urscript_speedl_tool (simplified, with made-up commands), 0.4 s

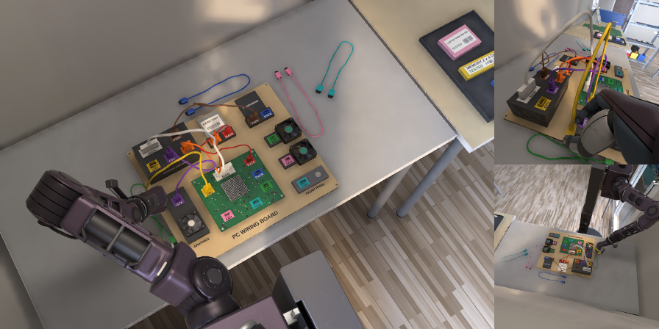R -204 1450 544, -32 88 36, 89 14 44, 8, tips 13 24 104, 13 52 105, 5 38 53, -9 36 47, -18 35 43. Base. Camera 1583, 3 92 40, 100 -3 0

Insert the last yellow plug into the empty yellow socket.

speedl(in_tool([0.158, 0.092, 0.076, -0.24, 0.25, -0.37]), a=5)
rq_move(255)
set_thumb([0.000, 0.000, 0.000])
set_index([0.000, 0.000, 0.000])
set_middle([0.000, 0.000, 0.000])
set_ring([0.000, 0.000, 0.000])
set_little([0.000, 0.000, 0.000])
set_base([0.000, 0.000, 0.000])
